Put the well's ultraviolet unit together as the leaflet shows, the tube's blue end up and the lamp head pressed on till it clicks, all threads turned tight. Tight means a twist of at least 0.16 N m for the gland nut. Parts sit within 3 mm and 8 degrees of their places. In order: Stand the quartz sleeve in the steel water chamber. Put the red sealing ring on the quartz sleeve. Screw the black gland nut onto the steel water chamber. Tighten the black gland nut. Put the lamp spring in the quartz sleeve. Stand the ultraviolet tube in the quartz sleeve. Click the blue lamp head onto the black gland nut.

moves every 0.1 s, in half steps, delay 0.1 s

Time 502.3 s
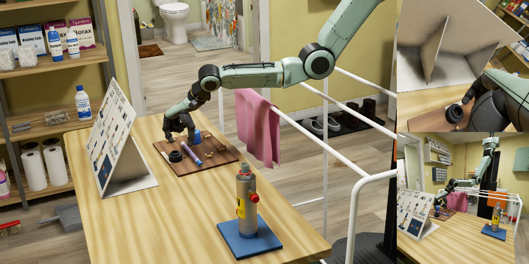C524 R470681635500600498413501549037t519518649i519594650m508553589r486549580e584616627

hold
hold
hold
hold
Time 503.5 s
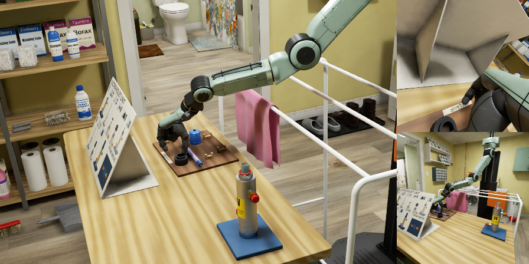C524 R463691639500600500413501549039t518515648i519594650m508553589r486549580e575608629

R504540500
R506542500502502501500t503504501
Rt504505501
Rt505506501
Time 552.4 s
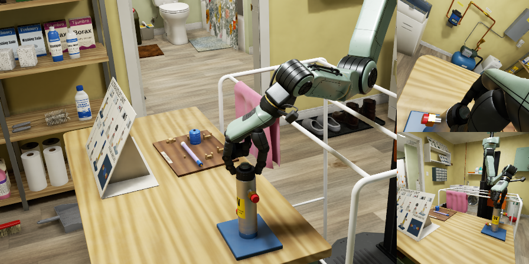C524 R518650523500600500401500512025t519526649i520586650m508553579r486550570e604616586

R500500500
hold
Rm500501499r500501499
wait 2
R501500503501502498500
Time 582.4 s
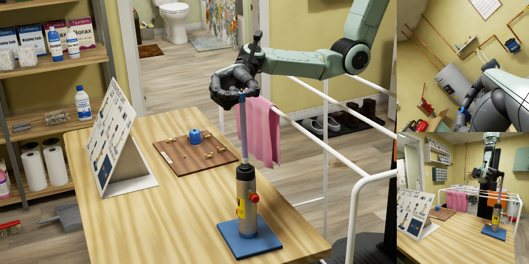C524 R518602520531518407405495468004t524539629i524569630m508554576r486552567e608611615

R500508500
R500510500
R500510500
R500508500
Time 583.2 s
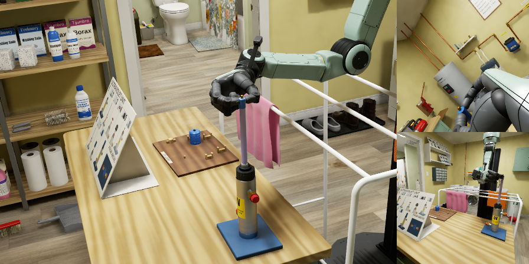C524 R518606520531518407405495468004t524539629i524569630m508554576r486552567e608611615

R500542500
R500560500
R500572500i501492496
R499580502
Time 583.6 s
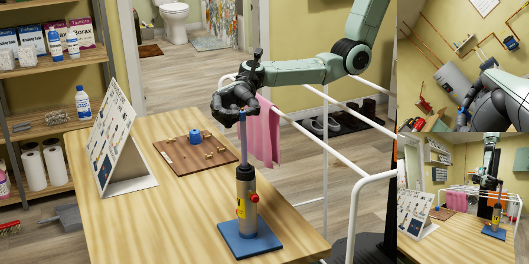C524 R518616520531518407405495468004t524539629i524569630m508554576r486552567e608611616

R499578502t500512494i502490494
R500578500t501514493i503488493
R500576500t501515492i503486492
R500566500t501517492i503485491
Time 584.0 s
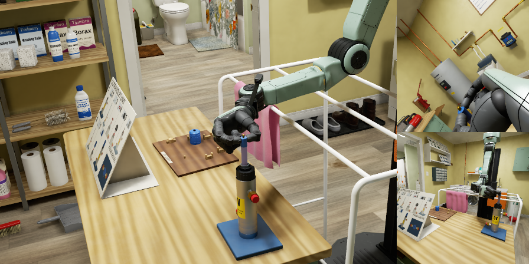C524 R518634520531518407405495468003t524539629i526569630m508554576r486552567e607610615

R500554500t501518491i502484490
R500542500i504483490
R500528500
R500514500
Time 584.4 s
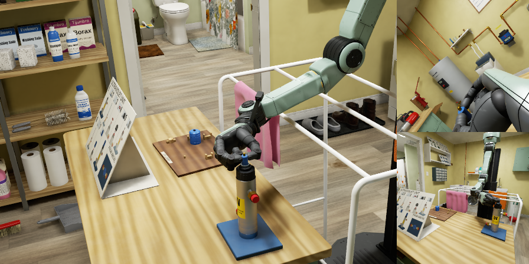C524 R518645520531518406405495468003t523540628i524569630m508554576r486552567e603609613

Rt501517492i503485491
R502500501502500501500t501512494i503488493m500500499r500500499
Rt500508497i501492496
Rt499509496i499490495
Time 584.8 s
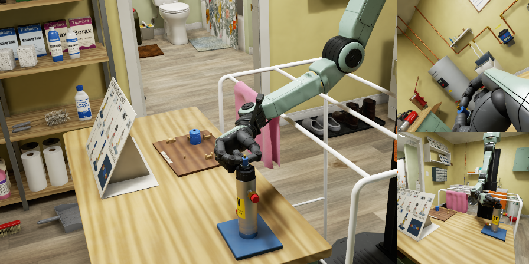C524 R518646520531518407405495468003t525540629i527569630m508554575r486552567e602608613

Rt499511495i500490494
Rt500507501i499496503m500500501r500500501
Rt502491514i496515517m500499505r501499503
Rt498469520i494541520m500499507r501498506
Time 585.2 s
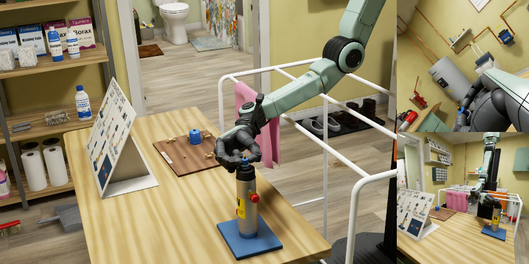C524 R518646520530519407405495468004t523539631i524570634m508554575r486552567e602608613

Rt496453514i497548511m500499511r501497508
Rt499464505i500536499m500499509r500497508
Rt498479498m500500507r500499507
Rt498492498
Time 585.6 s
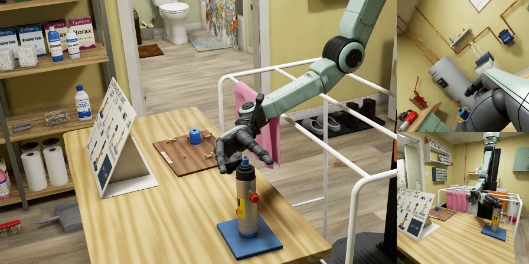C524 R518646520531519407405495468075t522493649i520622649m508552588r487548577e602608613

Rt498496499
hold
hold
hold
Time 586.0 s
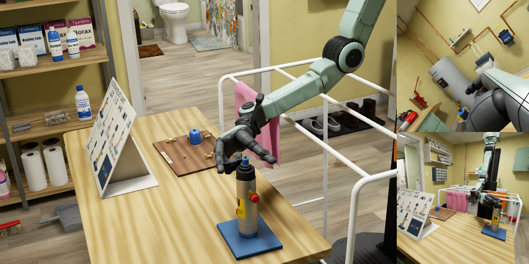C524 R518646520531519407405495468083t519487647i520625648m508553590r487548579e602608613

hold
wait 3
R492482523t500503501i499493502
R483466551503500499500t500506501i499489502
R476468581513502501500t500509501i500487501
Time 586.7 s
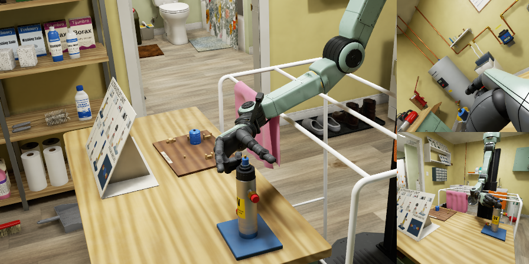C524 R517644522530519407405495468081t519488648i520623649m508553590r487548579e603609614

R475480605523504503500t500510500i500489500
R474500613533504505500t500510500i500491500
R475518611539504506500t500510500i500491500
R475524611541506506500t500510500i500490500
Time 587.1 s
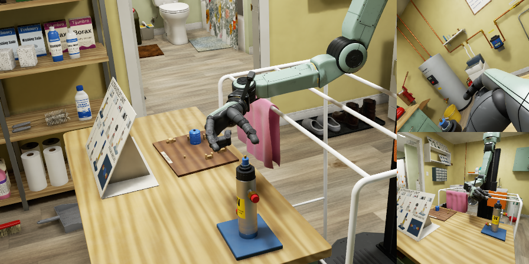C524 R511641544527535410404498470060t520501649i519607650m508553590r487548579e607611622

R475526611543506505500t500511500i500489500
R475526611543504505500t500511500i500496500
R474526613543504505500t500509500i500496500
R475526611545506506500i501491499m500500499r500500499
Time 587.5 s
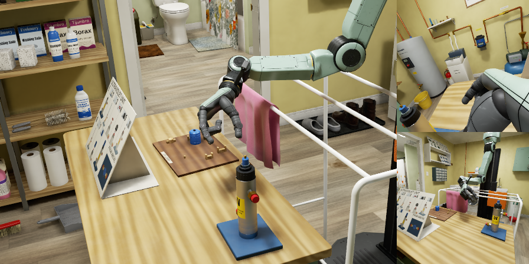C524 R505648569521562424403502475041t520514649i519595650m508553590r487548579e608612627

R476528609545506506500t500498500i500498500m499500500r500500501
R476528609545504506500t500501500m499500500
R474528608545504506500m500500501r500500501
R473528610545506506500m501500500
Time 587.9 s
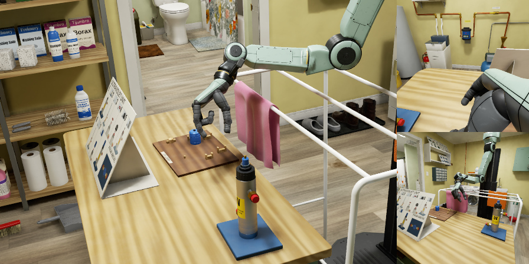C524 R499656599513586451402505482035t519518649i520592650m507553589r487548580e605611631

R474530608545506506500
R474530608545506506500
R475530606545506506500
R475530606544506508500
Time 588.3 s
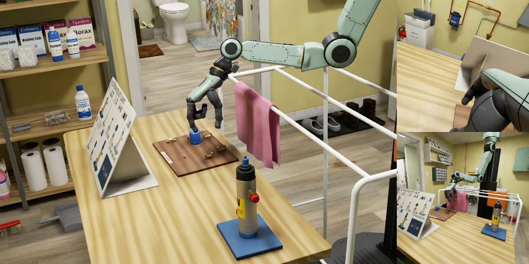C524 R493662621508597477401506488034t519519649i519593650m508553590r487548580e603610633

R475532606544504508500
R475534606545504506500
R475532605543506505500
R477528590539506506500
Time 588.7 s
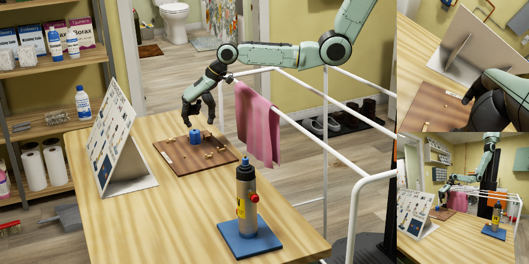C524 R487669647503600509400503494034t519519649i519593650m508553590r487548580e600609635

R481526575534504506500
R485520557526502505500
R489512541518502503500
R494508519512500503500
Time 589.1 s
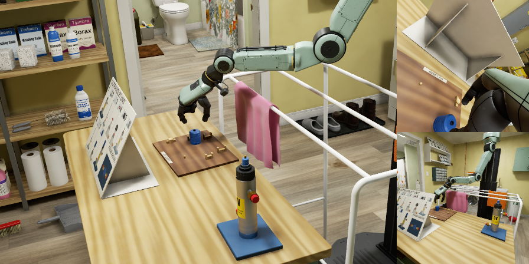C524 R482674667500594534400501499034t519519649i519593650m508553590r487548580e596606637

R498504504
hold
R501498498500500500500
hold
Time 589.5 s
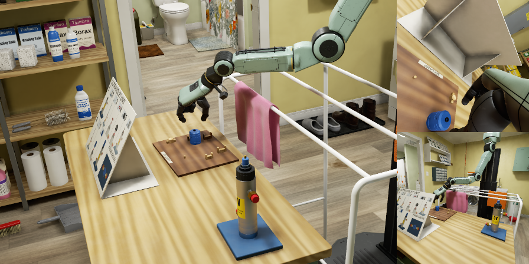C524 R482675668499593538400500499034t519519649i519593650m508553590r487548580e596607637

R498500499
hold
R500502500
R501512503
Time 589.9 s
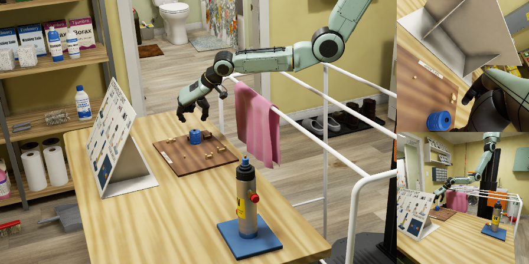C524 R482675668500593537400500499034t519519649i519593650m508553590r487548580e596606637

R500526506
R500538511
R500544511
R499542508
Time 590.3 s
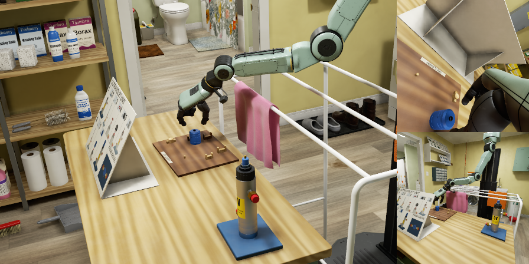C524 R482682670500593537400500499034t519519649i519593650m508553590r487548580e593605638

R500536504
R501528503
R501520503
R502510501
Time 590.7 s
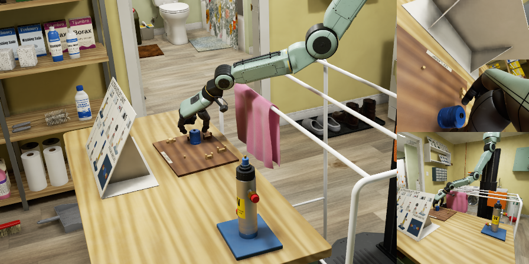C524 R482689671500593537400500499034t519519649i519593650m508553590r487548580e591604639

hold
hold
hold
R500500500t500502500i500498500
Rt500505500i500494500
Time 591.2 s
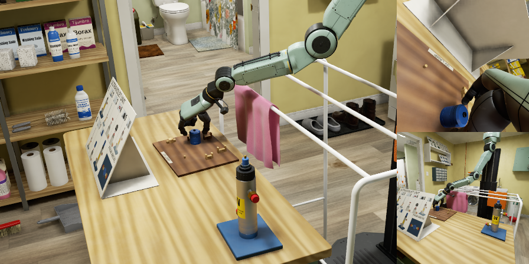C524 R482690671499593537400500499034t519519649i519593650m508553590r487548580e591603639

Rt500505500
Rt500505500i500494500
Rt500504500i501494500
Rt500504500i501494500
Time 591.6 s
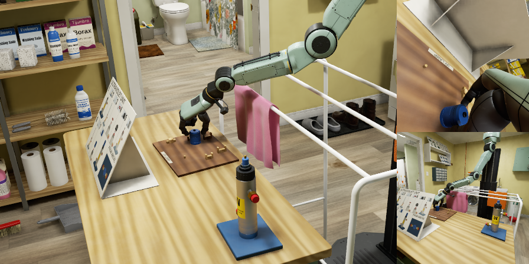C524 R482690671499593537400500499024t520526649i520585650m508553589r487548580e591603639

Rt500505500i500497500
Rt500510498i501489498m500500499r500500498
Rt502521495i503478494m500499496r500500496
Rt503530491i505469490
R500494500m500500496r500500496
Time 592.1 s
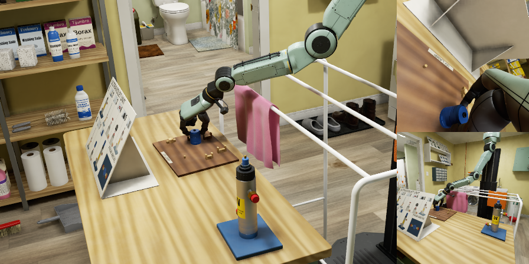C524 R482690671499593537400500499020t520528649i520582650m508552587r487548577e591603639

R500470496500498500500t503531490i505468489m500500496r500500497
R504446484500496500500m500500496r500500497
R511438453500490500500m500500496r500500497
R521444420501482498500
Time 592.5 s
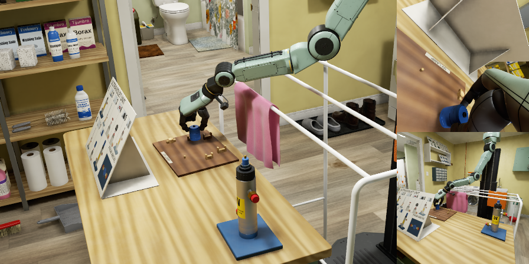C524 R482682668498593537400499496019t520529649i520582650m509552582r487548573e597607637

R526450398501478498500m500500496r500501497
R527454390500476500500
R529456386498474499500m500501497r500501497
R529458386499474497500
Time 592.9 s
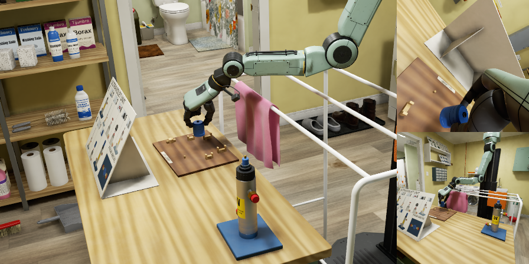C524 R487672649492592537402499482019t520529648i520582650m509552578r487549570e606611632

R527456385499474497500m500502499r500501498
R527456385498474499500
R529456386498474499500r499502499
R529456386499474497500
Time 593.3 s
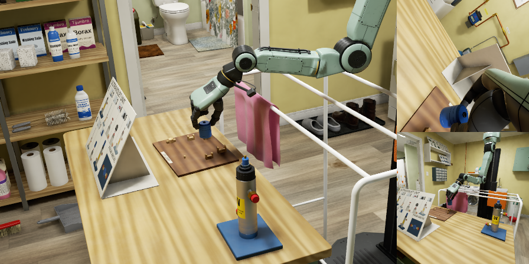C524 R493662624485592535407500462020t520529648i520582650m509554576r487550568e613614627

R529456386499474497500
R527456385498474499500
R527456385498474499500
R527454385498472499500
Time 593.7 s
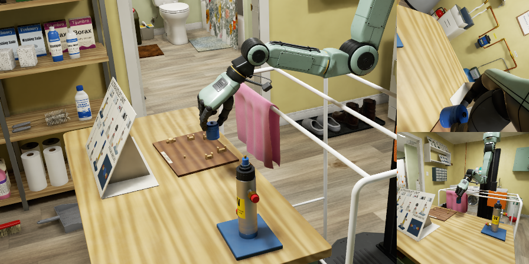C524 R500652599479592532417500445020t520529648i520582650m509554576r486552567e616614622

R527454385498472499500
R527456385499474497500
R527454385499474497500
R527454385498474499500
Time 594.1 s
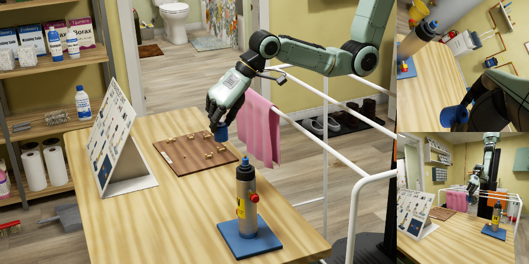C524 R506642574473593527430500429020t520529648i520582650m509554576r486552567e614613616

R528456388498474499500
R528454388498474499500
R528454388498474499500
R527456390499474497500
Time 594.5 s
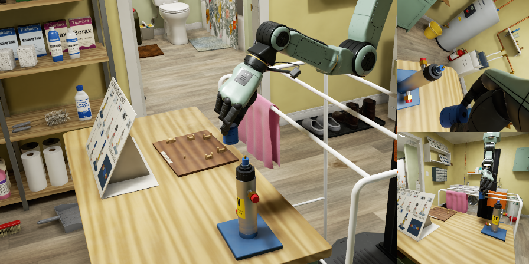C524 R512632548468593521445500416020t520529648i520582650m509554576r486552567e609610607

R523462399500476500500
R521472415500480500500
R515496443498486499500
R507520473
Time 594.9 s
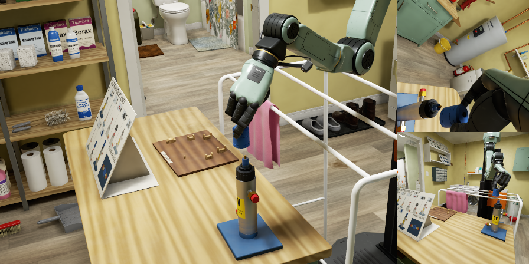C524 R517624526465592516461501408020t520529648i520582650m509554576r486552567e604605597

R500522494498498499500
R499510502
hold
hold
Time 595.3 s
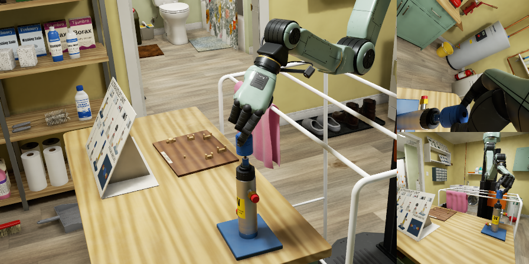C524 R518627522465593514464501407020t520529648i520582650m509554576r486552567e605605596

R501508498
R501518498
R501528498
R500530500
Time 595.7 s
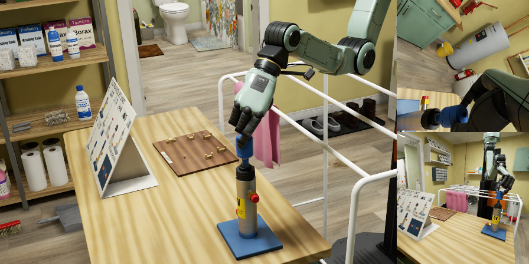C524 R518629522465593514464500407020t520529648i520582650m509554576r486552567e605605597

R500526500
R500522500
R500516500
R500510500
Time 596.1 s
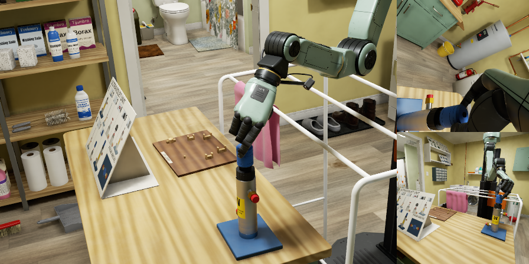C524 R518635522466593514464501407020t520529648i520582650m509554576r486552567e607606598

R500510500
R500512500
R500514500
R500516500
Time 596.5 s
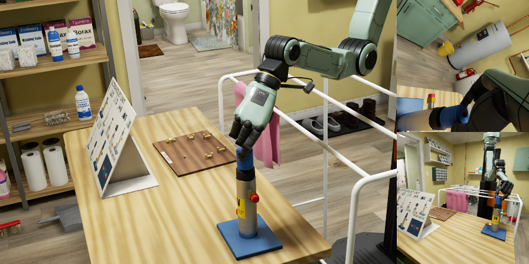C524 R518637522465593514464500407020t519529648i520582650m509554576r486552567e607606598

R500520500
R500524500
R502526501
R501528503
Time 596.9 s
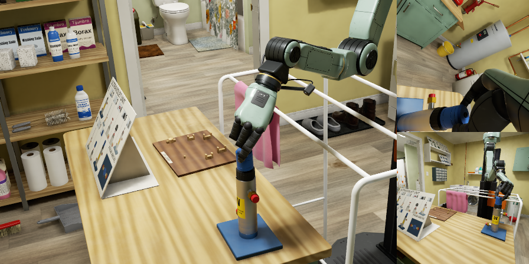C524 R518638522465593514463500407020t516529648i520582650m509554576r486552567e607607598

R499524502t507530491
hold
hold
R498512499
